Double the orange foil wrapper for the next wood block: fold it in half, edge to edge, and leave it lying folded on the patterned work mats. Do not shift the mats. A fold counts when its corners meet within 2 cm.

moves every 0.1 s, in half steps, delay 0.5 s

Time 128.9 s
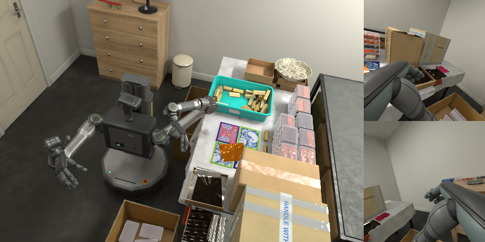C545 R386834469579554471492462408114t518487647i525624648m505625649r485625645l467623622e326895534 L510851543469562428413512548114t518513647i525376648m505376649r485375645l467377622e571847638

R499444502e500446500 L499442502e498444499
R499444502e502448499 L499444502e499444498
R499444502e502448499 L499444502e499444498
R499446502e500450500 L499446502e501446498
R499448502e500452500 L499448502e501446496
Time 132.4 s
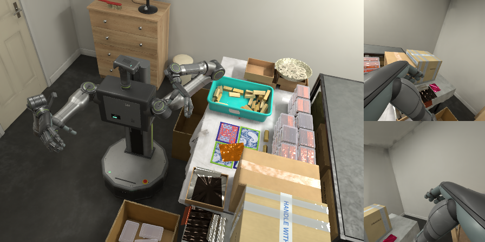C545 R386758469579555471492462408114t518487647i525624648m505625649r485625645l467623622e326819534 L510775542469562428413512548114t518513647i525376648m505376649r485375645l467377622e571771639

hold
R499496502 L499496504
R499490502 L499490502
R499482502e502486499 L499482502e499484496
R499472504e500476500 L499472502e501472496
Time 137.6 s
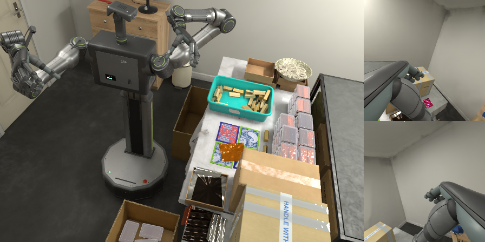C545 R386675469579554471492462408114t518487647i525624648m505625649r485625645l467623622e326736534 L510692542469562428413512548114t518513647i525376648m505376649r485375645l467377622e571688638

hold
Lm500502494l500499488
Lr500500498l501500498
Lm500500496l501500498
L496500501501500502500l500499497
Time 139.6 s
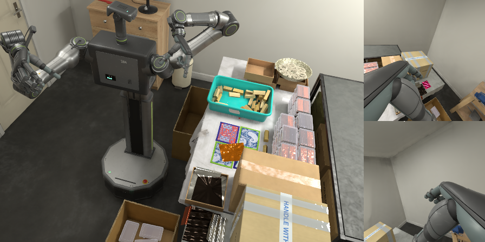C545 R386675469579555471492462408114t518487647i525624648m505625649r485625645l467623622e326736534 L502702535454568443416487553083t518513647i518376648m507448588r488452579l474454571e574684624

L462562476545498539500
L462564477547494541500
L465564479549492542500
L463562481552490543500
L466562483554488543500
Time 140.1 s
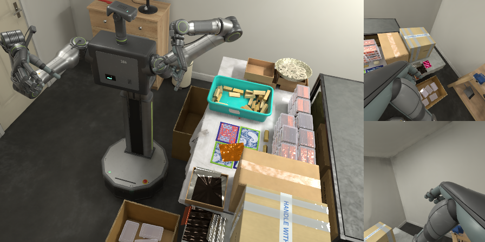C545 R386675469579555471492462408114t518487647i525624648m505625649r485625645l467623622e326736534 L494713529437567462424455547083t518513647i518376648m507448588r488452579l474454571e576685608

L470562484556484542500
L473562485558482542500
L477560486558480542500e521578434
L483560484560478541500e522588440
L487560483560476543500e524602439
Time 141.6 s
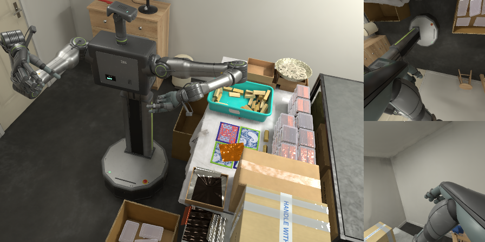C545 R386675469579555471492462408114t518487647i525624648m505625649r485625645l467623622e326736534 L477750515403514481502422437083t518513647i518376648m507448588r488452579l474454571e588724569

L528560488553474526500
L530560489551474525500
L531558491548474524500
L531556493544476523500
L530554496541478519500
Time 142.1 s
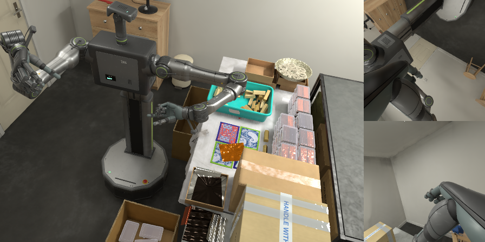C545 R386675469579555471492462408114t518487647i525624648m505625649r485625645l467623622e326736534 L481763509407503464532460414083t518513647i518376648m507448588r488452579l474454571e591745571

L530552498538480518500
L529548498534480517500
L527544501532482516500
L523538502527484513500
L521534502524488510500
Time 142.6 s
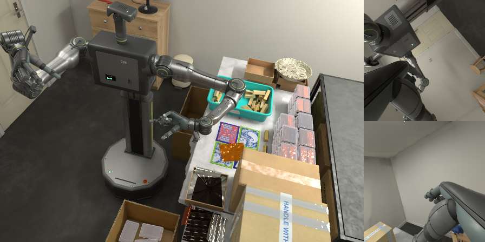C545 R386675469579555471492462408114t518487647i525624648m505625649r485625645l467623622e326736534 L487775505415503448552500415083t518513647i518376648m507448588r488452579l474454571e593761578

L518528503519490509500
L514522504515492508500
L510514505510494505500
L505508505507496502500
hold
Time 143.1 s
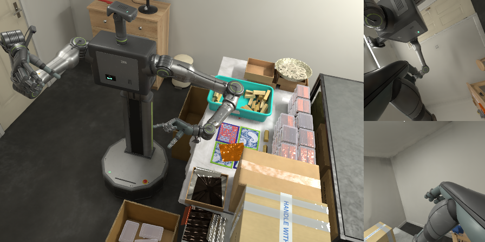C545 R386675469579554471492462408114t518487647i525624648m505625649r485625645l467623622e326736534 L494786503422507438561528426083t518513647i518376648m507448588r488452579l474454571e593771587

hold
hold
hold
hold
L497496505
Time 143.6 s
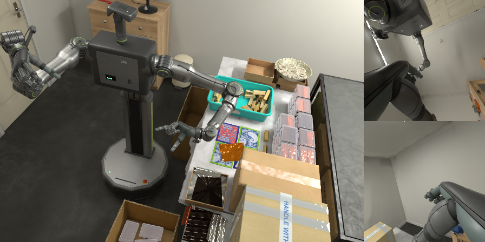C545 R386675469579554471492462408114t518487647i525624648m505625649r485625645l467623622e326736534 L497791503425510435563539433083t518513647i518376648m507448588r488452579l474454571e593775591

L498494507
hold
hold
hold
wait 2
L516510518505492503500t500498501i500508502
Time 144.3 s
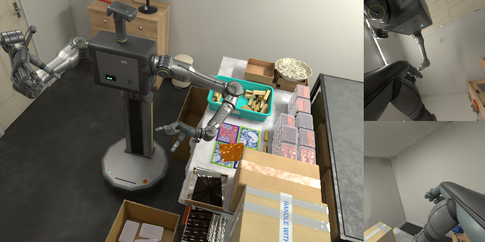C545 R386675469579554471492462408114t518487647i525624648m505625649r485625645l467623622e326736534 L497791504425511434564539434083t518513647i518376648m507448588r488452579l474454571e593775591

L533524534512486507500t500494501i500511501
L555544553520478511500t500491501i500513501
L569554566524472512500t500489501i500511500
L579562573529468513500t500491500i500510500
L584566576531466512500i500511500
L584568576531466514500t500497498i500511500
L584568576531466514500t500494500i500511500
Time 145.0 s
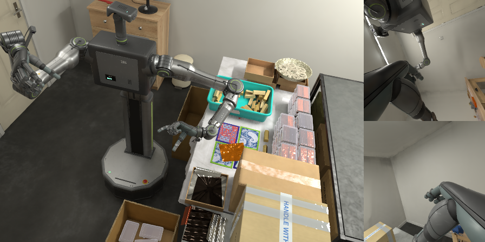C545 R386675469579554471492462408114t518487647i525624648m505625649r485625645l467623622e326736534 L500794506428512431566543438075t518510648i518386649m507448588r488452579l474454571e594772594

L586568575531466514500t500491500i500510500
L586568575531464514500t500490500i500511500
L586568575531464514500t500489500i500511500
L585568573533464513500t500489500i500511500
L585568573533466513500t500489500i500507500
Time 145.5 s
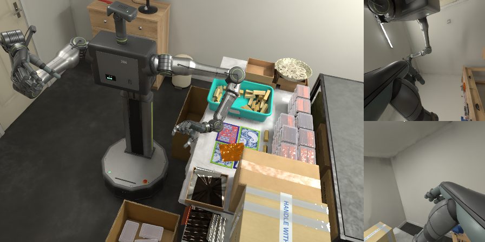C545 R386675469579554471492462408114t518487647i525624648m505625649r485625645l467623622e326736534 L518808520444521420572560465054t518498648i518403649m507448588r488452579l474454571e597761611

L585568573533466513500t500489500i500505500
L585568573531466514500t500489500i500504500
L585568573531466512500t500489500
L587568573531464512500t500498499i500504499
L587568571532464512500t501488497i502514496m500500498r500500498l501499498
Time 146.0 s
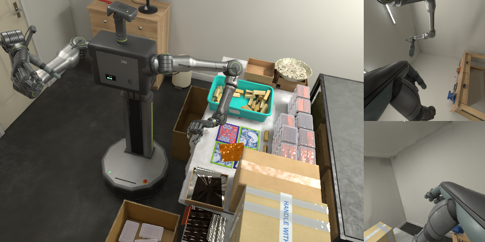C545 R386675469579554471492462408114t518487647i525624648m505625649r485625645l467623622e326736534 L537823535462536415570571499030t518482648i518420649m508448588r488452579l474454571e595760631

L587568571533464513500t500499500i499500500m500500501r501500500l501500500
L587568571533466513500t500498501i499496501m500500501
L587568571533466513500t499503502i499493502r500500501l500500501
L587568571533464513500t501490497i502509497m500500498r500500498l500499498
L587568571533464513500t500498500i500499500m500500499r499500500l500500499
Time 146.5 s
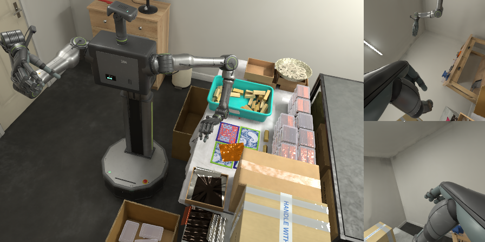C545 R386675469579554471492462408114t518487647i525624648m505625649r485625645l467623622e326736534 L557838549478552417559574532014t518469648i519426649m508448588r488452579l474454571e590762647

L588566568531464512500
L588568568531464512500m500500501r500500501l500500501
L588568568532464512500i499497501
L588568568533464513500
L590568568533466513500
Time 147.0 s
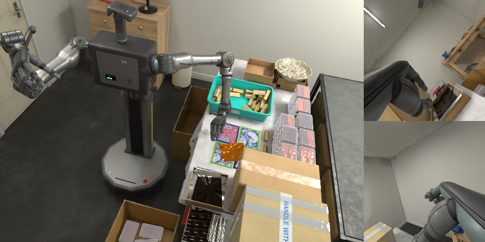C545 R386675469579554471492462408114t518487647i525624648m505625649r485625645l467623622e326736534 L576854564491569428540568561004t519461647i520431647m508448588r488452578l475453570e585763658

L590566566532466512500
L585566565531466512500
L572556556526470509500
L559544546521476509500
L537526529514486504500
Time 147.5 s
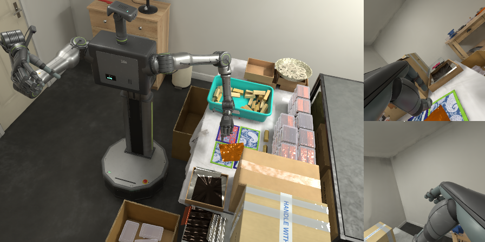C545 R386675469579554471492462408114t518487647i525624648m505625649r485625645l467623622e326736534 L595869578500583445515555582010t518464648i518425649m508448588r488452579l474453571e582766664

hold
hold
hold
hold
hold
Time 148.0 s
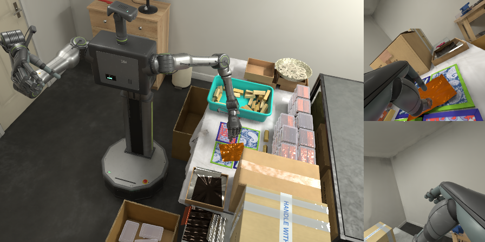C545 R386675469579555471492462408114t518487647i525624648m505625649r485625645l467623622e326736534 L611882590502592462493538592010t518464648i518424649m508448588r488452579l474453571e580771664

hold
L498500501
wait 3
L509516502502500499500
L518534503504500499500
L521548502
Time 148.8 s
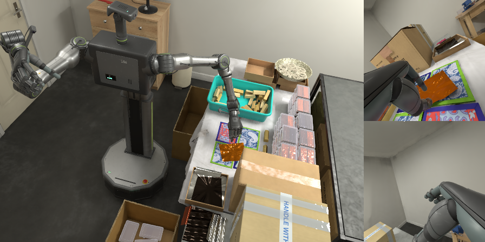C545 R386675469579554471492462408114t518487647i525624648m505625649r485625645l467623622e326736534 L613883591502593464491536593010t518464648i518424649m508448588r488452579l474453571e580772664

L520548503504500499500
L511540503
L505530503
L499518502
hold
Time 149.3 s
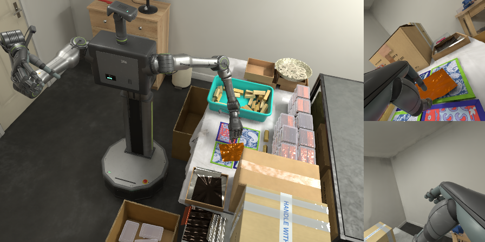C545 R386675469579554471492462408114t518487647i525624648m505625649r485625645l467623622e326736534 L614887591503594465492535593010t518464648i518424649m508448588r488452579l474453571e580774663

hold
Lt500503501
Lt500504501
hold
L499500498t500505501
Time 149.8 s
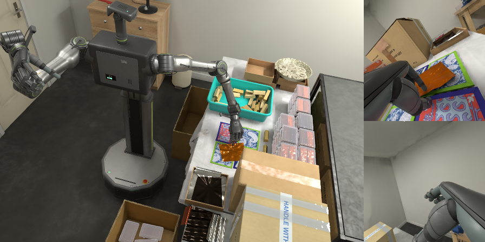C545 R386675469579554471492462408114t518487647i525624648m505625649r485625645l467623622e326736534 L616894592503594466492534594008t518462647i518424649m508448588r488452579l474453571e578783661

L499492498t500506502
L499490496
L500492492t499506501
L501494487
L501496483
L500498485494500500500t499500500
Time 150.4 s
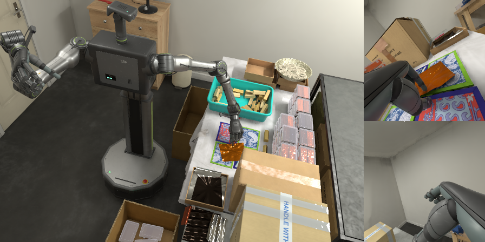C545 R386675469579554471492462408114t518487647i525624648m505625649r485625645l467623622e326736534 L616894592503594467492533594008t518462647i518424649m508448588r488452579l474453571e578783661

L499498490485500498500
L499498498474500497500t500497500
L499498502465500495500t500496500
L499498504459500495500t501496499
L498496507457500496500t501496499
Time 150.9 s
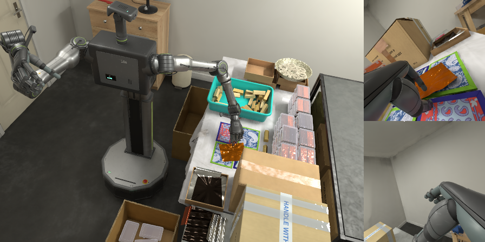C545 R386675469579554471492462408114t518487647i525624648m505625649r485625645l467623622e326736534 L617893590503594466492534594015t518469649i518424649m508448588r488452579l474453571e579782660

L498496507457500496500t500496499
L497496505462500496500t500499500
L497496503470500498500
L498496499481498499500t500501500
L499496496489498499500
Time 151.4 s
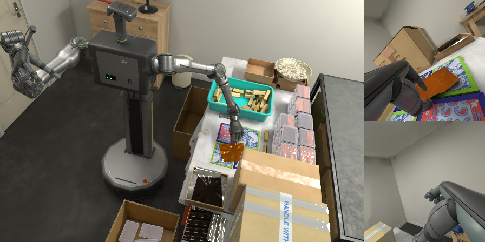C545 R386675469579554471492462408114t518487647i525624648m505625649r485625645l467623622e326736534 L617892588504587451492549587012t517466649i518424649m508448588r488452579l474453571e575790660

hold
hold
hold
hold
Li500501500
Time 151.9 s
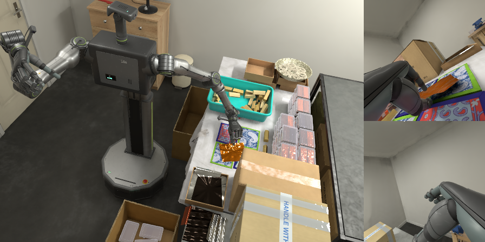C545 R386675469579555471492462408114t518487647i525624648m505625649r485625645l467623622e326736534 L617891587506573431494569572010t518464648i518424649m508448588r488452579l474453571e569804656

Lt500496500i500505500
Lt500495500i500506500
Lt500495500i501506500
Lt500496500i501506500
Lt500496500i501506500
Lt500496500i501506500
Lt500496500i501506499
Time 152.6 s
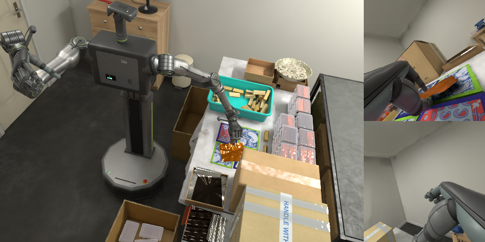C545 R386675469579554471492462408114t518487647i525624648m505625649r485625645l467623622e326736534 L617891587507571430493570571007t518463648i518427650m508448588r488452579l474453571e569805655

Lt500495500i501506499
Lt500495500i501505499
Lt500495500
Lt500493499
Lt500494498
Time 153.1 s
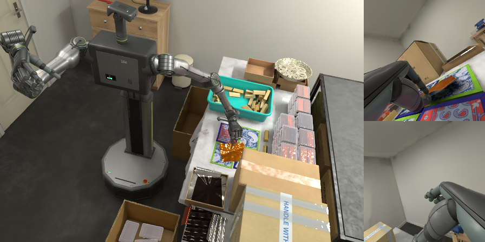C545 R386675469579554471492462408114t518487647i525624648m505625649r485625645l467623622e326736534 L617891587507571430493570571000t518456648i520436650m508448588r488452579l474453571e569805655

Lt500492498i500507498m500500497r500500497l501500498
Lm500500496r500500496l501500497
hold
L499494498m500500496r500499497l500500497
L501486489511500501500l500499498
L502476479521500502500r500499498l500499498
L504464470532500503500m500500499
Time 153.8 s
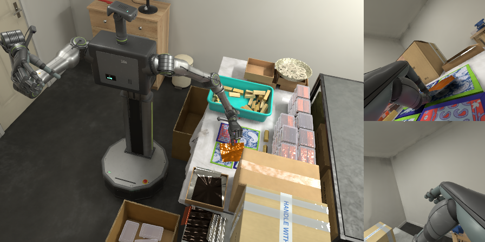C545 R386675469579554471492462408114t518487647i525624648m505625649r485625645l467623622e326736534 L617891587507571430493570571000t518454649i520437650m508448588r488452578l475453570e569805655

L503460466538502504500
L501462468537502504500
L499468473530500504500
L498480484519500501500
hold
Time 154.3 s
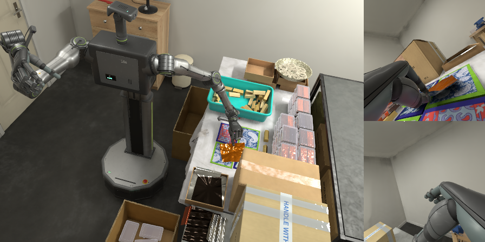C545 R386675469579554471492462408114t518487647i525624648m505625649r485625645l467623622e326736534 L617889585506574433493567574000t517453649i519437650m508448582r488451573l475452566e571800657

hold
hold
hold
hold
R497498503 L499496502
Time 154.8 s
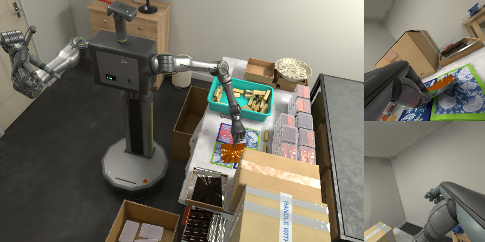C545 R386675469579554471492462408114t518487647i525624648m505625649r485625645l467623622e326736534 L618884580504588453492548588000t517453649i519437650m508448582r489451573l475452566e580781658

R497488503e504492499 L499488502e499494498
R497472505e504476499 L499472502e499478498
R497452505e504456499 L499452502e501458498
R497438505e504440499 L499438502e504442499
R497434505e504436499 L499432502e504436499
R497436505e504438499 L499434502e504438499
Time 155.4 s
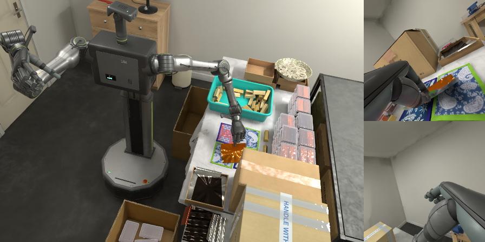C545 R386675469579554471492462408114t518487647i525624648m505625649r485625645l467623622e326736534 L618883579505588454492547588000t517453649i519437650m508448582r489451573l475452566e581780658

R497440503e504442499 L499438502e501444498
R497446503e504448499 L498446501e499452496
R497458503e501460498 L498458501e495464495
R499476504 L498474501
L499488502
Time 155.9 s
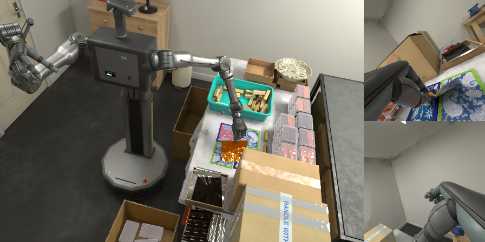C545 R386666469579554471492462408114t518487647i525624648m505625649r485625645l467623622e326727534 L618874579505588453492547588000t517453649i519437650m508448582r489451573l475452566e581771658

hold
hold
hold
hold
R495496505
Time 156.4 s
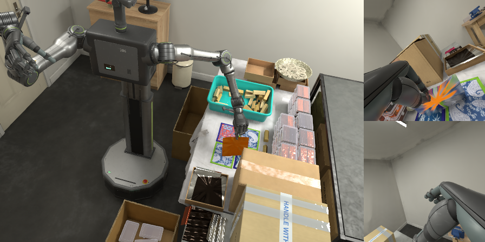C545 R386656469579555471492462408114t518487647i525624648m505625649r485625645l467623622e326717534 L618864579504588454492547588000t517453649i519437650m508448582r489451573l475452566e581761658

hold
L500496500504502501500
L502494493513508501500
L504490484523516500500
L506488477530522498500
L507486475535526498500
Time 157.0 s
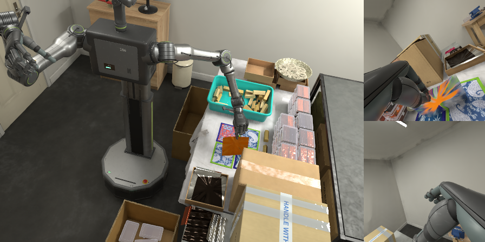C545 R386656469579554471492462408114t518487647i525624648m505625649r485625645l467623622e326717534 L618864579505588454492547588000t517453649i519437650m508448582r489451573l475452566e581761658

L509486474539528497500
L509486473539528497500
L507486473539528497500
L507486475536526496500
L507488479532522497500
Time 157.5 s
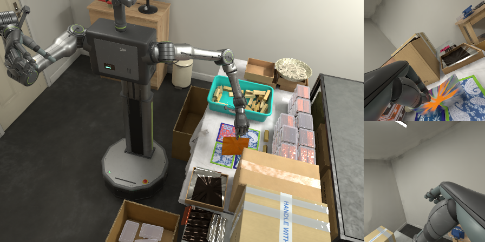C545 R386656469579554471492462408114t518487647i525624648m505625649r485625645l467623622e326717534 L618863577502593462499538593000t517453649i519437650m508448582r489451573l475452566e584756654

L506490484524516497500
hold
L499494498506504500500
hold
hold
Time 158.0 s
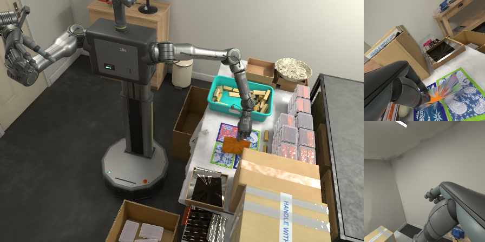C545 R386656469579554471492462408114t518487647i525624648m505625649r485625645l467623622e326717534 L620862573499599489518511598000t517453649i519437650m508448582r489451573l475452566e592746641

hold
hold
hold
hold
hold
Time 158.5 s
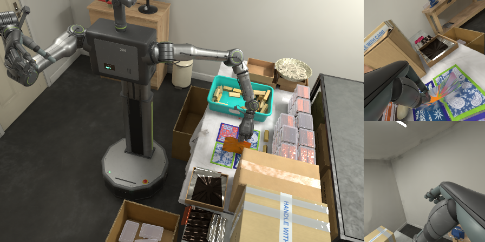C545 R386656469579554471492462408114t518487647i525624648m505625649r485625645l467623622e325717534 L621861571499600500525500597000t517453649i519436650m508448582r489451573l475452566e594744635

hold
hold
hold
hold
hold
